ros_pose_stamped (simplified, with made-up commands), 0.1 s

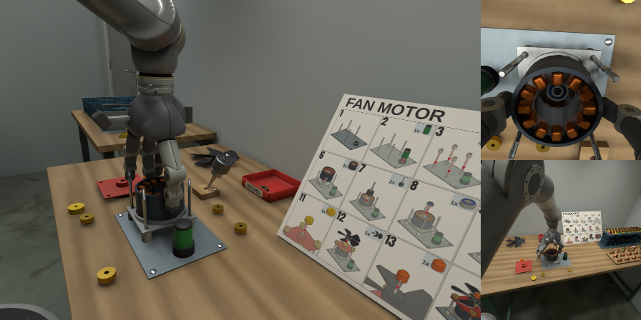R 449 -406 880, 0 2 -100, 13 99 2, 82, tips 0 -58 176, 30 94 176, 0 47 178, -30 95 177. Camera 223 -852 1111, 66 67 -33, 73 -69 5
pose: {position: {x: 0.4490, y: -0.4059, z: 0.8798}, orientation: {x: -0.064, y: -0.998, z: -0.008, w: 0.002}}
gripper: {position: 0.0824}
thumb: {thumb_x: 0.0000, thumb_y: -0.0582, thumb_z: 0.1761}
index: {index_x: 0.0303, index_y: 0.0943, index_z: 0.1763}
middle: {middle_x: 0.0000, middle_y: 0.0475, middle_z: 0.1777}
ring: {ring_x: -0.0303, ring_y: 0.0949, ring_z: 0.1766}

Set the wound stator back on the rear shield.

pose: {position: {x: 0.4492, y: -0.4062, z: 0.8828}, orientation: {x: -0.064, y: -0.998, z: -0.007, w: 0.003}}
gripper: {position: 0.0679}
thumb: {thumb_x: 0.0000, thumb_y: -0.0235, thumb_z: 0.1707}
index: {index_x: 0.0303, index_y: 0.0942, index_z: 0.1763}
middle: {middle_x: 0.0000, middle_y: -0.0019, middle_z: 0.1622}
ring: {ring_x: -0.0303, ring_y: 0.0948, ring_z: 0.1766}
